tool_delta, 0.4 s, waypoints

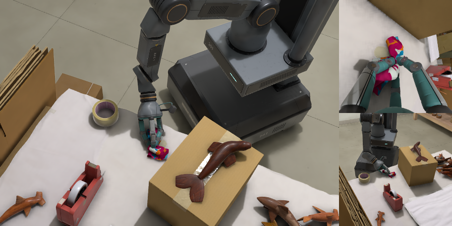R 32 1291 689, 14 54 -83, -81 -42 -41, 1, tips 0 -9 148, 8 4 149, -7 4 149. Camera 1708, 6 84 53, 100 -7 0

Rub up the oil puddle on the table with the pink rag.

R509473492500499500547t500531478i462479463m540477461
